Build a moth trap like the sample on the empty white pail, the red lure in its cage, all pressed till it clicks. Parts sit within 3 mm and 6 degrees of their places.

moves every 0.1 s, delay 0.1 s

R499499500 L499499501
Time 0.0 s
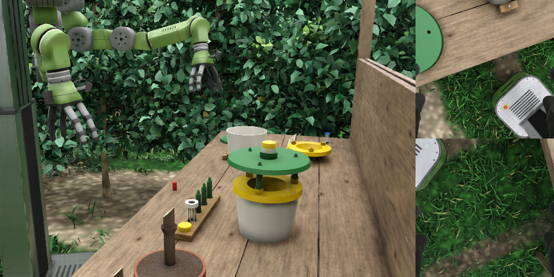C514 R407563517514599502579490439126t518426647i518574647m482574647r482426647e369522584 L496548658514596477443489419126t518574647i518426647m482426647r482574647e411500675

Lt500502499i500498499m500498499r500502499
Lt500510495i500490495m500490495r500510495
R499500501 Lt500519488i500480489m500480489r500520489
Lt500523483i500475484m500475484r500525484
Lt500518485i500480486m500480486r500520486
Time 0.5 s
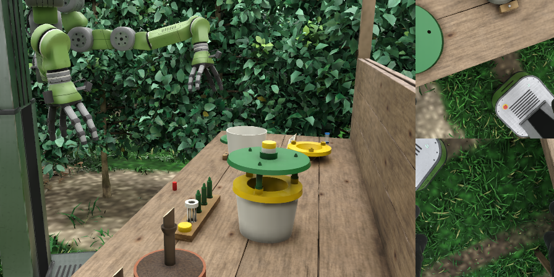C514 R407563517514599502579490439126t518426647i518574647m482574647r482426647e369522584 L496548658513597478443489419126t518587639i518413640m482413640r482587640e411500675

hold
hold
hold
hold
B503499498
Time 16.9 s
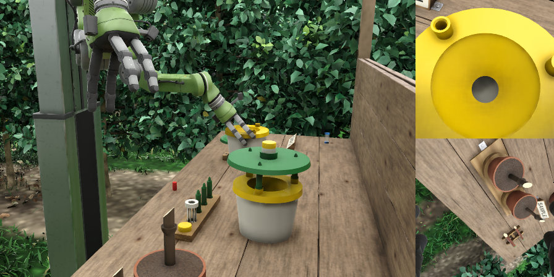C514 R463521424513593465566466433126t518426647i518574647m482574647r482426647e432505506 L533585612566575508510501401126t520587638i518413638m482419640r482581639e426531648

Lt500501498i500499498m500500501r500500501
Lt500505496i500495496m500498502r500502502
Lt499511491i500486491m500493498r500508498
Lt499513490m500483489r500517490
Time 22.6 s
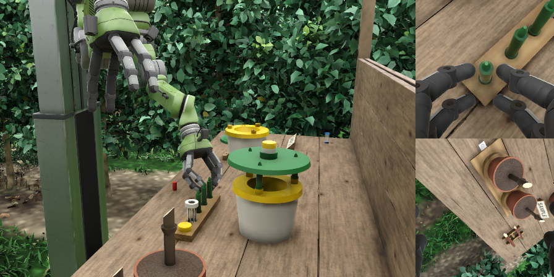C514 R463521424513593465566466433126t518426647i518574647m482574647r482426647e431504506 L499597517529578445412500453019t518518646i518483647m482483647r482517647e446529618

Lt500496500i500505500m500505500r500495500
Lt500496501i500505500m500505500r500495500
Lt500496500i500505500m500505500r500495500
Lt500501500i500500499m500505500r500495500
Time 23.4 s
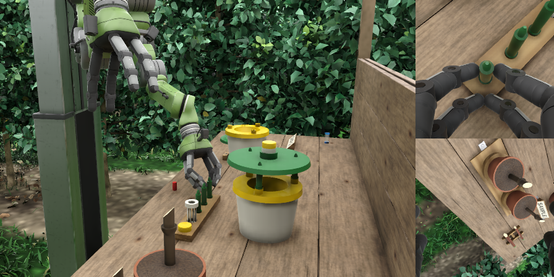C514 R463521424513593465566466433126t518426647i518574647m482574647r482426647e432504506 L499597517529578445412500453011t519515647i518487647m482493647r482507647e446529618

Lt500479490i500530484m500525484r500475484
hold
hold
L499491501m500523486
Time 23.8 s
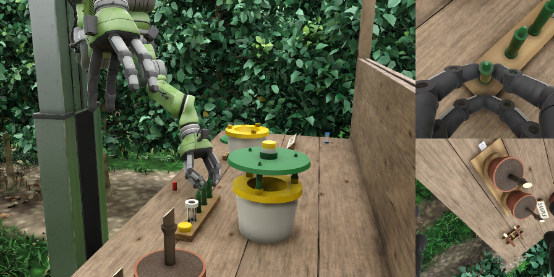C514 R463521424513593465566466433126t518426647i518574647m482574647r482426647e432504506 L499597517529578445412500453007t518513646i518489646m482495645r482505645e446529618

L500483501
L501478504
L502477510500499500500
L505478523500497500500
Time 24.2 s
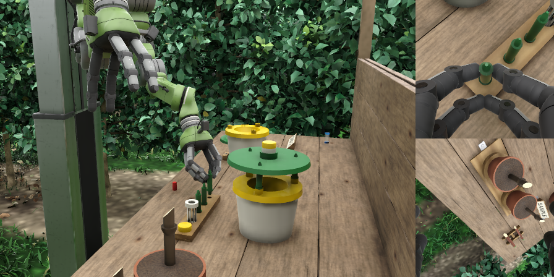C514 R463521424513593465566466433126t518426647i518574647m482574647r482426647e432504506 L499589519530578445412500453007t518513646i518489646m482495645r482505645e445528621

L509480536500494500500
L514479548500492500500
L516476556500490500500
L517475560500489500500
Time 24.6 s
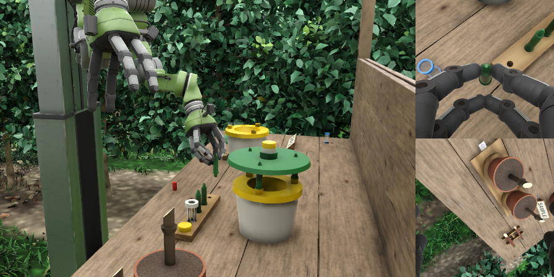C514 R463521424513593465566466433126t518426647i518574647m482574647r482426647e432504506 L504581534534578448416500445007t519513646i518489646m482495645r482505645e441528630

L517475560501488500500
L517476560501487500500
L517476560501486500500
L517475561501485500500
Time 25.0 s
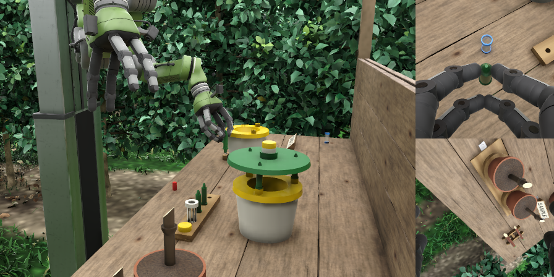C514 R463521424513593465566466433126t518426647i518574647m482574647r482426647e432504506 L512569564543579456429500430007t519513646i518489646m482495645r482505645e431525646

L517475561501485500500
L518476561501484500500e481494510
Re500499500 L517478559500484500500e484500505
L515485553500485499500
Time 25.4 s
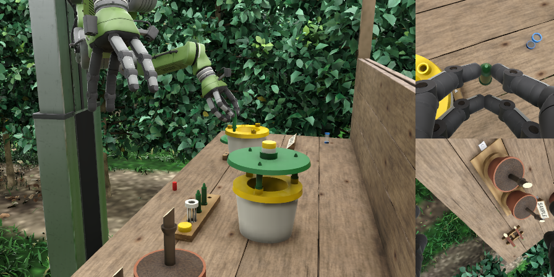C514 R463521424513593465566466433126t518426647i518574647m482574647r482426647e432505506 L518560586551579465444499417007t519513646i518489646m482495645r482505645e424522651

L512494545501487499500
L509501532501490500500
L506506520501494500500
L502506510501497500500
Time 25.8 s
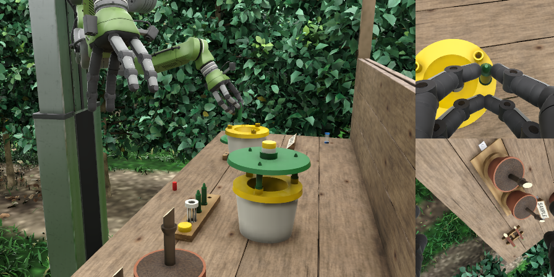C514 R463521424513593465566466433126t518426647i518574647m482574647r482426647e431504506 L523558603556579474458500409007t519513646i518489646m482495645r482505645e419522651

L500502504
hold
hold
L506499499
L513500496
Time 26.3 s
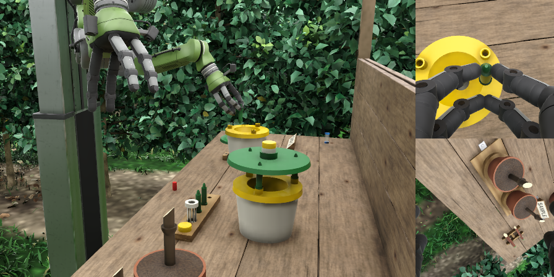C514 R463521424513593465566466433126t518426647i518574647m482574647r482426647e432504506 L523559604556579476460500408007t519513646i518489646m482495645r482505645e420523650

L520500492
L523501490
L520505492
L513509495
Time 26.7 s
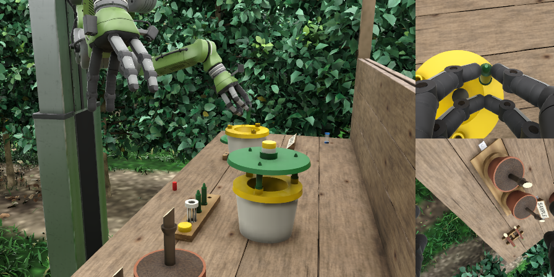C514 R463521424513593465566466433126t518426647i518574647m482574647r482426647e432504506 L531560601556579476460500408007t519513646i518489646m482495645r482505645e427524647

L506510499
L500510501
L498511502
L499509501
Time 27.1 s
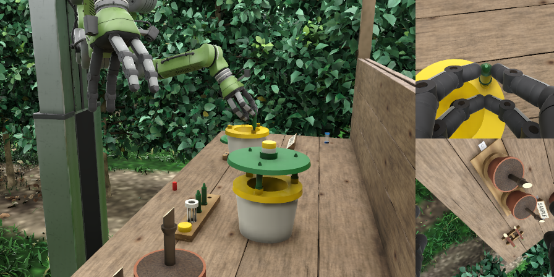C514 R463521424513593465566466433126t518426647i518574647m482574647r482426647e431504506 L535565599556579476460500408007t519513646i518489646m482495645r482505645e430525646

L500505501
hold
hold
hold
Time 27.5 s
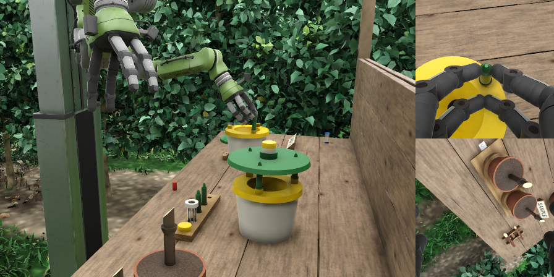C514 R463521424513593465566466433126t518426647i518574647m482574647r482426647e432504506 L535567599556579476460500408007t519513646i518489646m482495645r482505645e430526646

Lt500476488i500534480m500529481r500471481
L499501501t500465477i500547462m500542464r500458464
L499504501t500460470i500552452m500547454r500453454
L499508501m500547453r500453453
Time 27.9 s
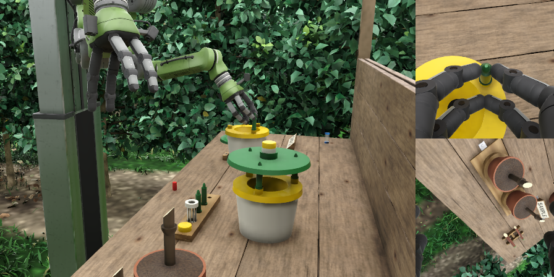C514 R463521424513593465566466433126t518426647i518574647m482574647r482426647e431504506 L535567599556579475460500408006t519512646i518489646m482495645r482504645e430526646

L498511502i500552452m500547454
L498514502t499462472
L498518502
L498520502
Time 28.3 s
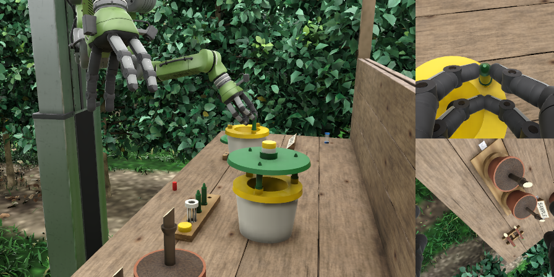C514 R462521424513593465566465433126t518426647i518574647m482574647r482426647e432504506 L535567599558578475460500408006t519511645i518489646m482496645r482504645e429526646

L498520503
hold
hold
L498515503
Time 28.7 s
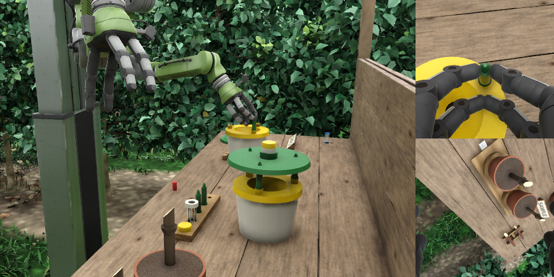C514 R462521424514593465566465433126t518426647i518574647m482574647r482426647e431504507 L535568599559576474460500408006t519511645i518489645m482496645r482504645e429526646

L498510502
L499505501
L499501501t500469480i500544467m500539468r500461468
L499501501t500489495i500518492m500516492r500484492
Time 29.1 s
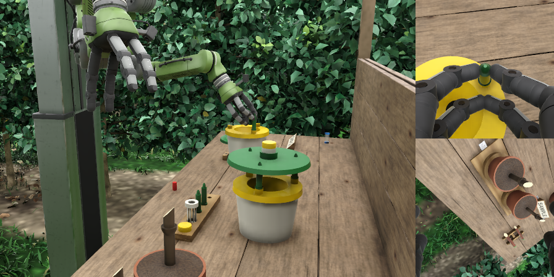C514 R462521424513593465566466433126t518426647i518574647m482574647r482426647e432504506 L535567599558578475460501408006t518511645i518489646m482496645r482504645e429526646

Lt501500500i500500501m500500501r500500501
Lt500501500i500499500m500499500r500501500
Lt500501500i500499500m500499500r500501500
Lt500502500i500499500m500499499r500501499
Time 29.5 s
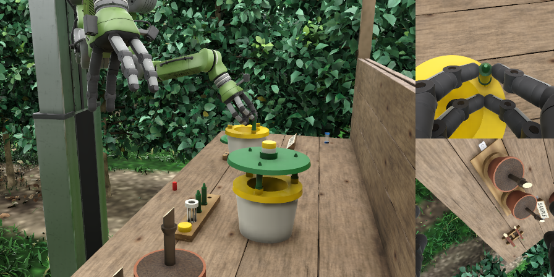C514 R463521424513593465566466433126t518426647i518574647m482574647r482426647e432504506 L535567599557579475460500408010t519513646i518487647m482493646r482506646e429526646

Lt500506500i500496500m500494500r500506500
Lt500508500i500494499m500489500r500511500
Lt500506501i500494500m500489501r500511501
Lt500502501i500496500r500508501
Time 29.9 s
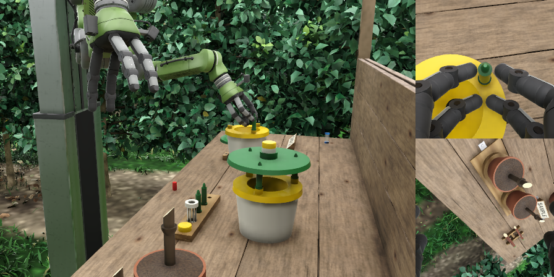C514 R463521424513593465566466433126t518426647i518574647m482574647r482426647e432504506 L535568599556579476460500408019t519518646i518483647m482488646r482511646e430526646

L499498501t500499501
L500492501m500498500r500502500
L499485501t500502500i500497500m500496500r500504500
L498480500t500504500i500496500m500495500r500505500
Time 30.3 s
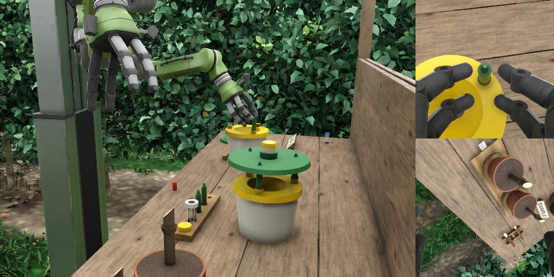C514 R463521424513593465566466433126t518426647i518574647m482574647r482426647e431504506 L535566599556579476460500408024t519520647i518480646m482481646r482519646e430526646

L497478496500501500500
L493486487500504500500
L488496476500507500500
L483505463499510500500
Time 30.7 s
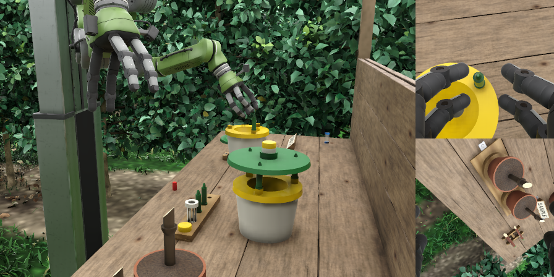C514 R463521424513593465566466433126t518426647i518574647m482574647r482426647e431504506 L533559594555579474456501410032t519524647i518476647m482476646r482523646e431524646

L479510453499513500500
L475513447500515500500
L474514444499515500500
L474515444499515500500
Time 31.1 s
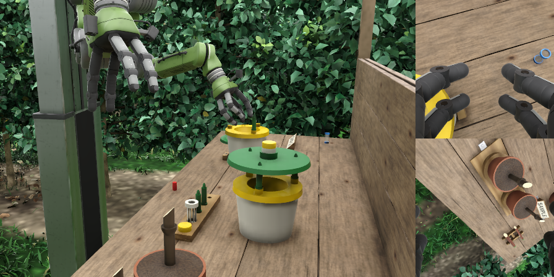C514 R463521424513593465566466433126t518426647i518574647m482574647r482426647e432504506 L524563573550579464440501420032t519524647i518476647m482476646r482524647e434525643

L474515443499515500500
L474514442499515500500
L473515443499514500500
L473515443498513500500
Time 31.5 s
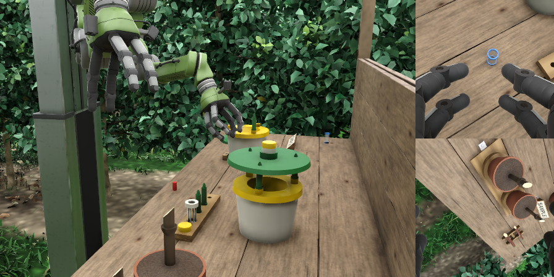C514 R463521424513593465566466433126t518426647i518574647m482574647r482426647e431504507 L513570547541579454424501434032t519524647i518476647m482476646r482524647e440526635

L474515443498513500500
L474514443499512500500
L475514445499511500500
L478512451499509500500
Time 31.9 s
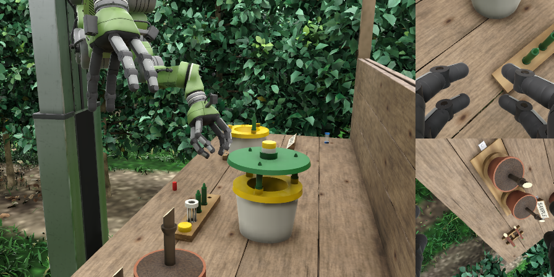C514 R463521424513593465566466433126t518426647i518574647m482574647r482426647e431504507 L504576525533578448415501447032t519524647i518476647m482476646r482524647e444526625

L482510460499507500500
L486506472498505500500
L491503483499504500500
L496501493
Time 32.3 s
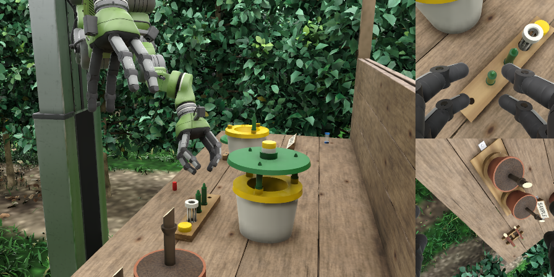C514 R463521424513593465566466433126t518426647i518574647m482574647r482426647e431504507 L496581507528578444410501456032t519524647i518476647m482476646r482524647e447525613

hold
hold
hold
L500508501
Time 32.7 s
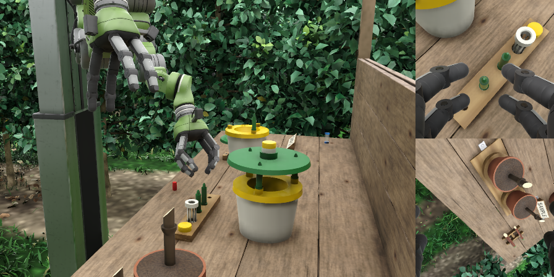C514 R463521424513593465566466433126t518426647i518574647m482574647r482426647e431504507 L495581505527578443409501458032t519524647i518476647m482476646r482524647e447524611

L500518501
L500527501
L500532501499501500500
L499528502
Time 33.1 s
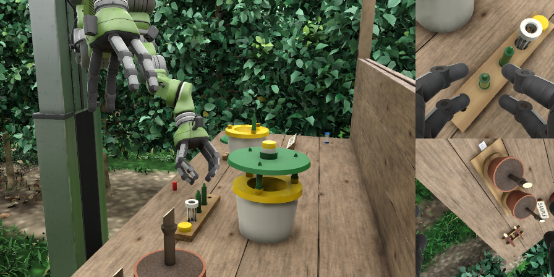C514 R463521424513593465566466433126t518426647i518574647m482574647r482426647e431504507 L495588505527578443409501458032t519524647i518476647m482476646r482524647e448525610

L499519502
L499509502
Re500499499 Le500506499
hold
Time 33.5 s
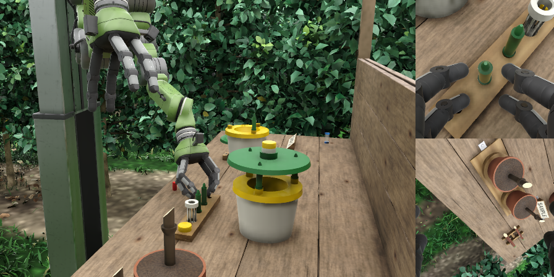C514 R463521424513593465566466433126t518426647i518574647m482574647r482426647e431504507 L495597505526577442409500459032t519524647i518476647m482476646r482524647e448528609

L499499501t500497500i500503500m500502500r500497500
Lt500494500i500505500m500505500r500495500
hold
Lt500494500i500505500m500505500r500495500
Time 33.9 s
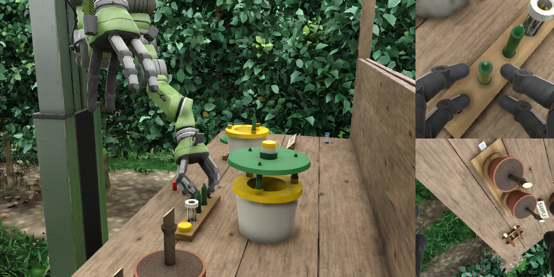C514 R463521424513593465566466433126t518426647i518574647m482574647r482426647e431504507 L495598505526578442409500459028t519522647i518478647m482478646r482522647e448528609

Lt500494500i500505500m500505500r500495500
Lt500494500i500505500m500505500r500495500
Lt500494500i500505500m500505500r500495500
Lt500494500i500505500m500505500r500495500
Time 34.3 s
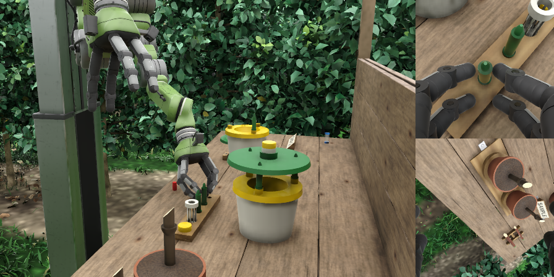C514 R463521424513593465566466433126t518426647i518574647m482574647r482426647e431504507 L495598505526578442409500459014t519514647i518483647m482484646r482516647e448528609

Lt500499500i500501500m500505500r500495500
Lm500505500r500495500
Li500500499m500505500r500495500
Lm500505500r500495500
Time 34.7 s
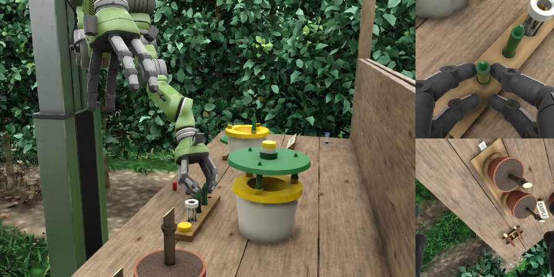C514 R463521424513593465566466433126t518426647i518574647m482574647r482426647e431504507 L495597505526577442409500459012t519512647i518484647m482490647r482510647e448528609

Lm500505500r500495500
Lt500495498i500506498m500504498r500496498
Lt500488495i500517494m500514493r500486493
Lt500482491i500526488m500523486r500477486
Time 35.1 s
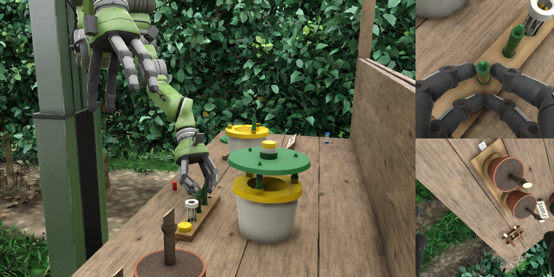C514 R463521424513593465566466433126t518426647i518574647m482574647r482426647e431504507 L495598505526578442409500459012t519512647i518484647m482493647r482507647e448528609

Lt500481490i500528486m500525485r500475485
Lt500480490
hold
Lt499481491
hold
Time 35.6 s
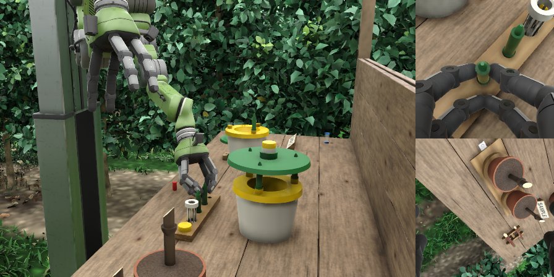C514 R463521424513593465566466433126t518426647i518574647m482574647r482426647e431504507 L495598505526578442409500459007t519510646i518486646m482495645r482505645e448528609

L500498501
L500491501
L500483502
L500479505500499500500
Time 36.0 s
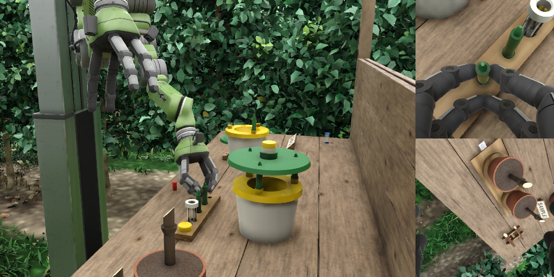C514 R463521424513593465566466433126t518426647i518574647m482574647r482426647e431504507 L495596505526577442409500459007t518510646i518486646m482495645r482505645e448528609

L502478511501498500500
L506479523501495500500
L510481537500492500500
L513480549500489500500
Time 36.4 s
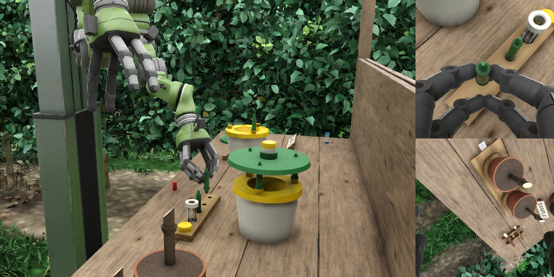C514 R463521424513593465566466433126t518426647i518574647m482574647r482426647e431504507 L497587510528578444410500455007t518510646i518486646m482495645r482505645e446528614

Re500499499 L515478557501487500500e487505537
L517477561501485500500e486502537
L518477561501484500500e485500534
L518477561501483500500
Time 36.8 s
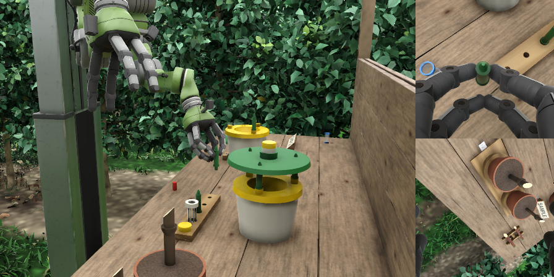C514 R463521424513593465566466433126t518426647i518574647m482574647r482426647e431504507 L503578533537578450420500440007t518510646i518486646m482495645r482505645e440529631

L517477562501482500500
L518477561501482500500
L518478561502481500500
L518478562502480500500
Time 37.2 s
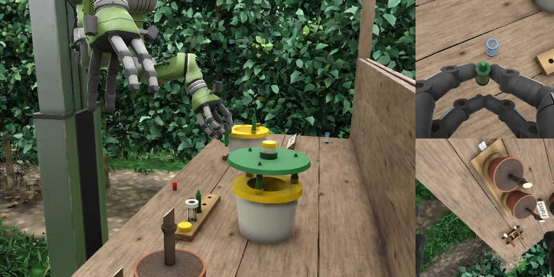C514 R463521424513593465566466433126t518426647i518574647m482574647r482426647e431504507 L512567563549579463440500420007t518510646i518486646m482495645r482505645e431527646

L518479563501479500500t501482490i499528486
L518482563501478500500i499528486
L518486563501477500500i499528486
L519490563501476499500i498528486
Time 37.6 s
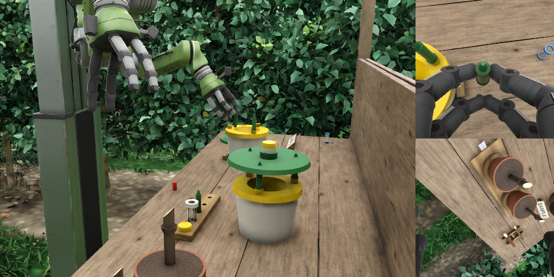C514 R463521424513593465566466433126t518426647i518574647m482574647r482426647e431504507 L519559586557580478463501407007t519509646i518486646m482495645r482505645e426524650

L519495563501476499500i498528486
L517499556501479499500i498528486
L514503547501482499500i499528486
L509507534501487499500i499528486
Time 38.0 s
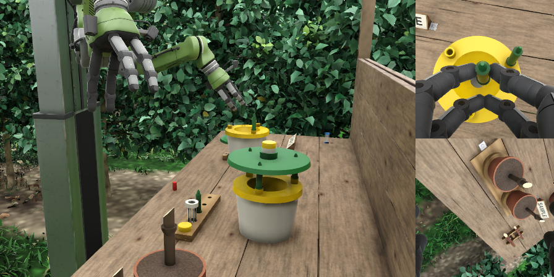C514 R463521424513593465566466433126t518426647i518574647m482574647r482426647e431504507 L526556612561579498495501400007t519510646i518486646m482495645r482505645e422523650

L505508521501492499500i499528486
L502505510t500482491i499528486
Li499528486
L499500501500499500500i499528486
